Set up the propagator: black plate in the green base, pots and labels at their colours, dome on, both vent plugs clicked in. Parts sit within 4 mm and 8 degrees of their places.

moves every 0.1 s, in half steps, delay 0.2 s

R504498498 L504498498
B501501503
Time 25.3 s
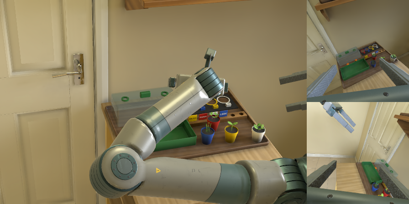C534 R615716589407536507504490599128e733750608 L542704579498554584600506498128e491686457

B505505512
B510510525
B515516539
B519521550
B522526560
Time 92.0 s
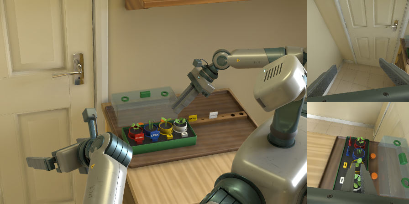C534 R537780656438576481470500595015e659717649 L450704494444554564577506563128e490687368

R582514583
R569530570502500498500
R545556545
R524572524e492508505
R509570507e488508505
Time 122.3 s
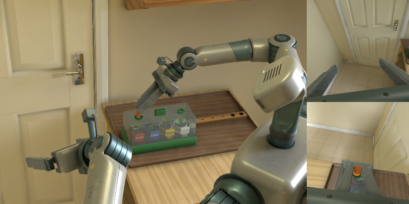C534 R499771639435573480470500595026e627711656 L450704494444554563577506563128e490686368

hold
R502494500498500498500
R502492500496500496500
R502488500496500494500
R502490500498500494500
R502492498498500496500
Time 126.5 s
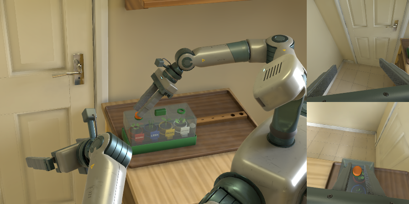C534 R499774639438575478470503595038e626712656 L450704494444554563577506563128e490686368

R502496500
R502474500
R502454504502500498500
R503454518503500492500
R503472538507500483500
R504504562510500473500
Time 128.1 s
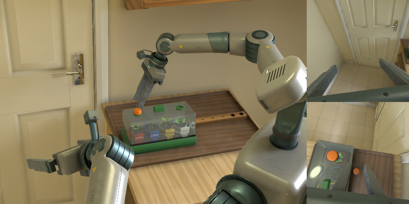C534 R499779663463592488470501595037e605708654 L451704491444553564577506563128e490686368

hold
hold
hold
R504504494
R502502498
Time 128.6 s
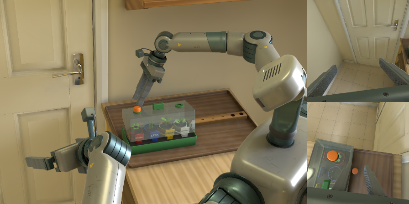C534 R499779664465592486470503595037e605708654 L450704494444554563577506563128e490686368

hold
R500502502
R502500500
hold
hold
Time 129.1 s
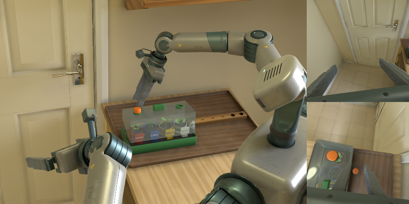C534 R499779664465593487470502595038e606707654 L450704494444554563577506563128e490686368

hold
hold
hold
R502502496
R503502492
R505502488
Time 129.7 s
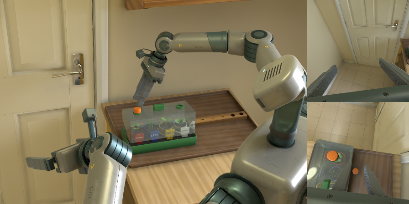C534 R499779664464593488470501595038e606707654 L450704493444554563577506563128e490686368

R507502483
R507502483
R507502483
R505502488 L502498500
R503502490
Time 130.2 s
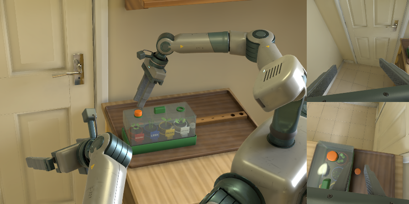C534 R500779661464593488470501595038e607707655 L450704493444554563577506563128e490686368

R504498494
R502492496
R502478498
R502464498
R502454502e498478498
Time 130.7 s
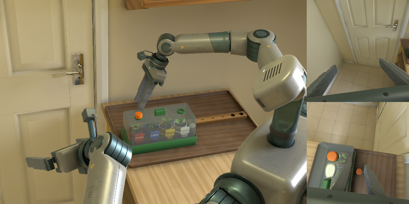C534 R500779660464593488470501595038e608707655 L450704494444554563577506563128e490686368

R500456504e496474496
R500468504e494480496
Re494494498
hold
hold
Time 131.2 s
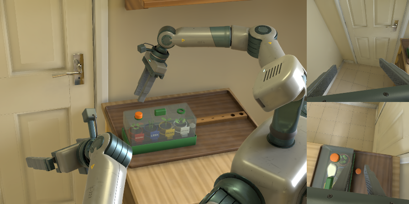C534 R500771660464593488470501595038e608702654 L450704493444554563577506563128e490686368

hold
hold
R502496500498512498500
R502496502498524496500
R502498504497536492500
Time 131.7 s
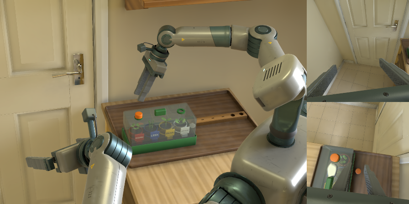C534 R500771660464593488470501595038e608702654 L450704494444554563577506563128e490686368

R504502506497542492500
R504506506495546490500
R504506506495546490500
R504506506495548490500
R504506506495548490500
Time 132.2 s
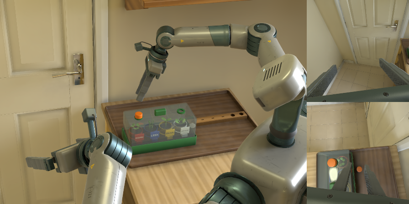C534 R500771661467594495498505600038e607700654 L450704494444554563577506563128e490686368

R504508506495548490500
R504506504495546490500e473482492
R504506506495546490500
R506506506495548490500
R506508504495548490500
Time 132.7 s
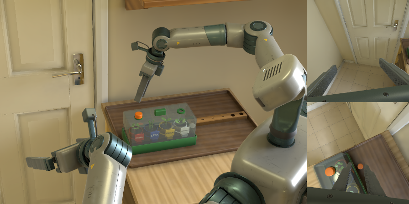C534 R501773663473596502532507594038e603698653 L450704494444554563577506563128e490686368

R506508504495548490500
R506510504495546490500
R506514504495546490500
R506518504497546490500
R506522504497548490500
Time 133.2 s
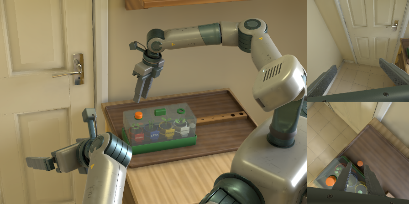C534 R501775664482598506563507577038e598695652 L450704494444554563577506563128e490686368

R506526502495548490500
R506534504495548490500
R506548502495546490500
R506566502495546490500
R506584502497538492500
